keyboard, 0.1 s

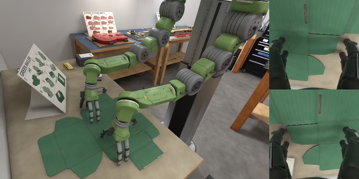R -197 589 620, -9 98 -17, 61 -8 -79, 126, tips 18 -74 147, 18 74 147, -18 74 147, -18 -74 147. L -38 589 412, -19 98 -4, 60 9 -79, 126, tips 18 75 146, 18 -74 147, -18 -74 147, -18 74 147. Base. Camera 611, 5 56 83, 100 -9 0

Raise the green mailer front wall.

R> d5 w2 L> d2 w5
